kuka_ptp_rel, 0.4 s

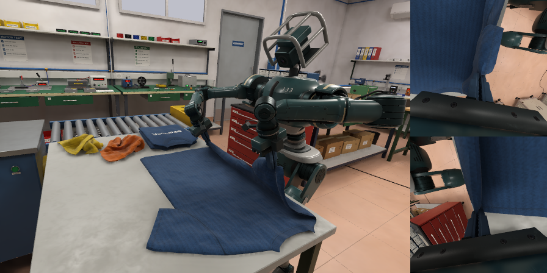R joints 76 53 -88 107 -76 102 -35, 329 -235 854, -51 -1 -86, 86 0 -51, 3. L joints 107 55 -108 105 -67 98 -42, 380 266 950, -34 0 -94, -94 0 34, 3. Torso joints 344. Base. Camera 940 737 1274, -49 -81 -33, -86 50 6

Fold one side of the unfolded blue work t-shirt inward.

R: PTP_REL {A1 -0.28, A2 1.00, A3 0.03, A4 1.85, A5 0.01, A6 -0.33, A7 0.81}
R: GRIP(0.0)
L: PTP_REL {A1 0.09, A2 0.80, A3 0.09, A4 1.73, A5 0.01, A6 -0.15, A7 0.98}
L: GRIP(0.4)
SET_base({forward 7.5, left 1.2, turn_left 0.00})
